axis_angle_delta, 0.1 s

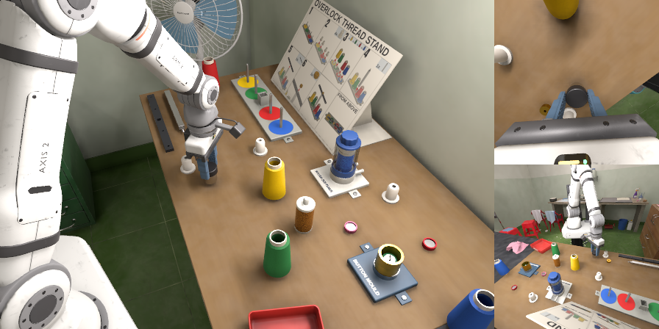R 492 183 53, 0 1 -100, -84 -54 0, 41. Camera 166 -416 701, 43 58 -69, 78 -62 -4

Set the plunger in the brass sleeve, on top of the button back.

position: 0.3 -0.9 4.2; rotation: 0.20 -0.98 -0.01 0.2; gripper: 3.6
